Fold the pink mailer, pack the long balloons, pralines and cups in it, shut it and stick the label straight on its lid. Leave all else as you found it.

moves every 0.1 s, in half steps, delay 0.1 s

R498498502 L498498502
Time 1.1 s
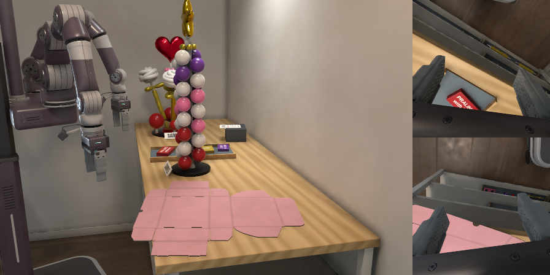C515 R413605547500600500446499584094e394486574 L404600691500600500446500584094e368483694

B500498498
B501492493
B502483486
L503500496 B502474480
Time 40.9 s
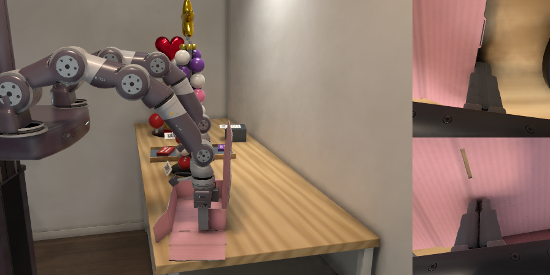C515 R497638521500600500504500600006e451528517 L496637619500600500501500600000e455524614

L499460473
L498464471
L498472469
L498480469
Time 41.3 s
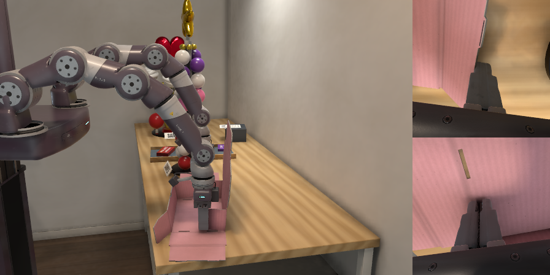C515 R497638521500600500504500600006e451528517 L496629614500600500500500600000e455517611

L498476471
L499470473
L500466471
L498464469
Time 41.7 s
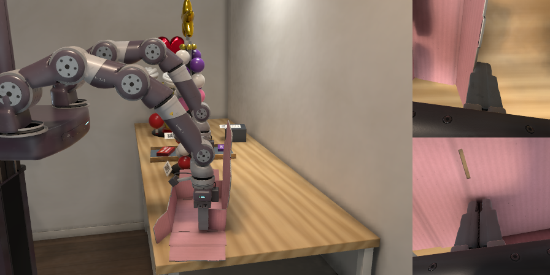C515 R497638521500600500504500600006e451528517 L496624608500600500500500600000e454512607

L499462465
L500464461
L498468457
L500470451
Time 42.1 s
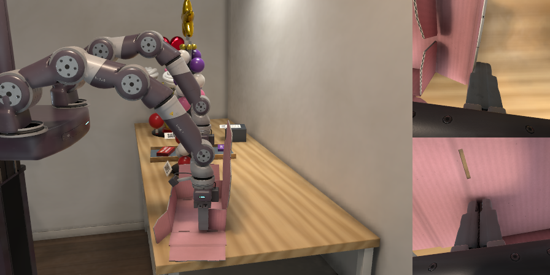C515 R497638521500600500504500600006e451528517 L496616600500600500500500600000e452506602

L500476449
L502482447500500500524
L501488451
L502494458498500500540
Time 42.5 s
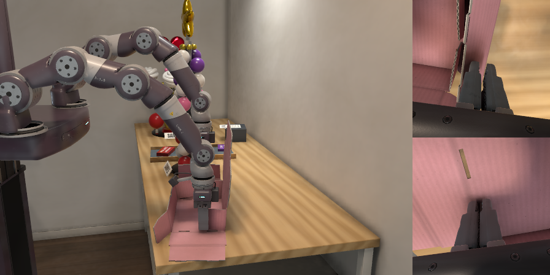C515 R497638521500600500504500600006e451528517 L496611589500600500500500600022e450502595

L501504465498500500534
L502514470498500500528
L502522470
L500528469
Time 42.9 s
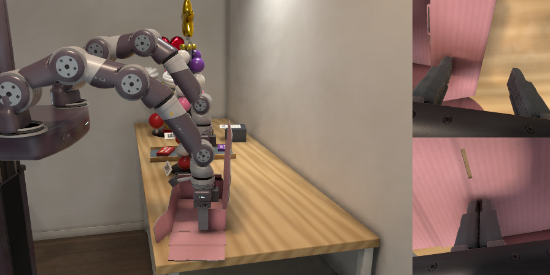C515 R497638521500600500504500600006e451528517 L497613581500600499500501600076e450504591

L499534473
L498536477
L499536485
L497536493
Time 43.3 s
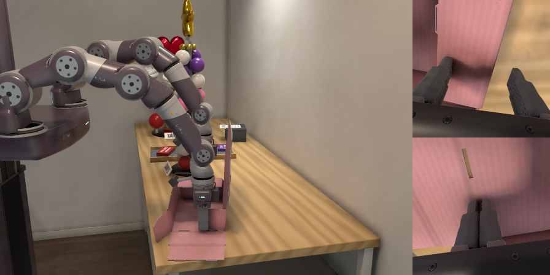C515 R497638521500600500504500600006e451528517 L497621576500600499500501600076e452510587

L497532504
L498530510502500500496
L499526514
L497524514500500500488
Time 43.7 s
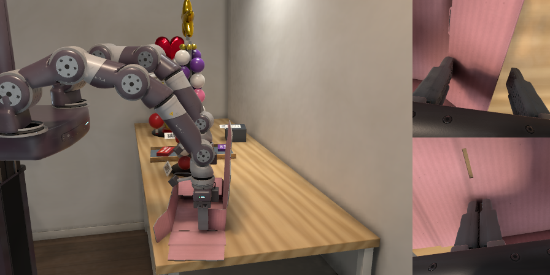C515 R497638521500600500504500600006e451528517 L497628576500600500500500600072e453517586

L497522514
L497520516500500500486
L497516514
L497516514502500500483
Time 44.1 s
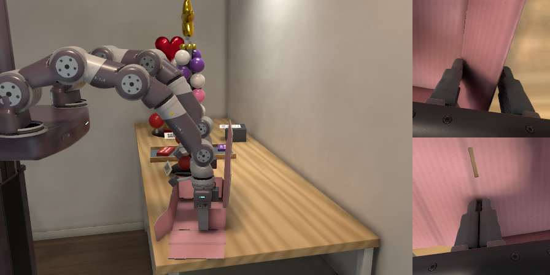C515 R497638522500600500504500600006e451528517 L497632579500600499500501600049e454521588

hold
L496510507502498500490
L497508504502498500486
L496506499
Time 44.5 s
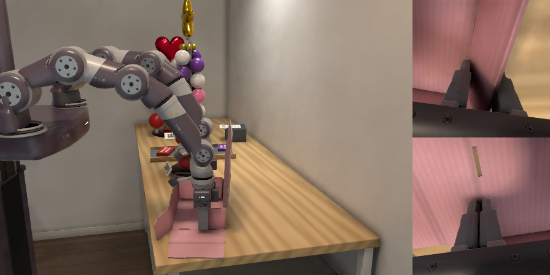C515 R496638522500600500503500600006e451528517 L498634580500600499500501600028e455522589

hold
L497504495
hold
hold
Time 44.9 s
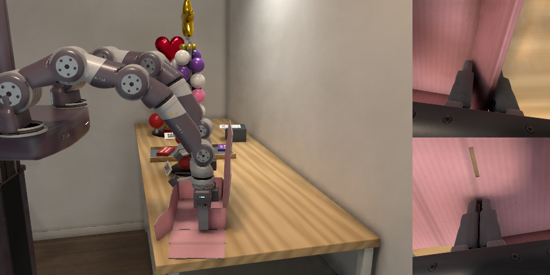C515 R497638522500600500504500600006e451528517 L497634580500600499500501600024e455522589

hold
L498502498502500500495
hold
hold
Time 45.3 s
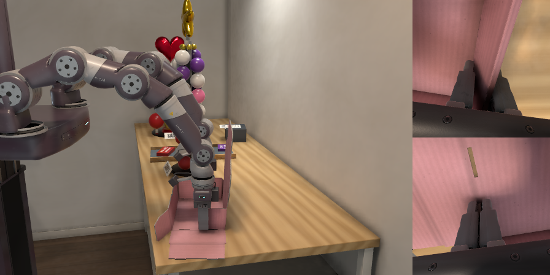C515 R497638522500600500504500600006e451528517 L497634580500600499500501600021e455522589

hold
hold
hold
hold
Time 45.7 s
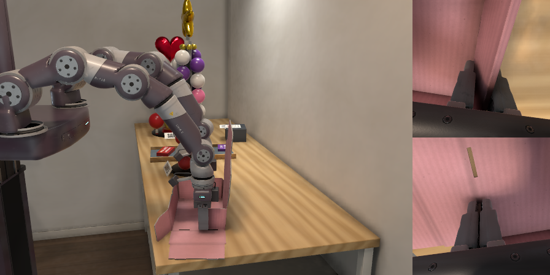C515 R497638522500600500504500600006e451528517 L497634580500600499500501600020e455523589

R498500500500500500518
hold
hold
hold
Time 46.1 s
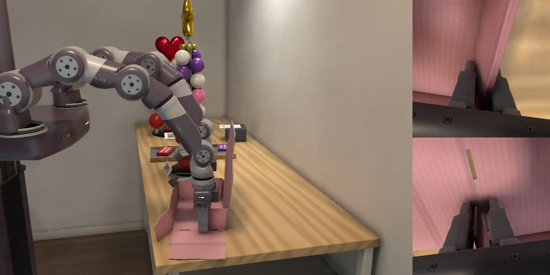C515 R496638522500600500504500600024e451528517 L497634580499600499500501600020e455523588

R487492502
R455480503500496500500
R429460506500494500476 L500500502500500498490
R429426510 L499500506
